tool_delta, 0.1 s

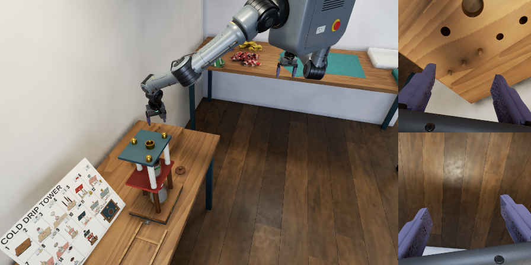R 572 792 1609, 0 100 0, -100 0 1, 94. L -248 860 1191, -8 97 23, -94 0 -34, 77. Base. Camera 1763, -1 62 78, 100 1 0

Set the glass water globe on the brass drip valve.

R500500500 L500500500 B500500504
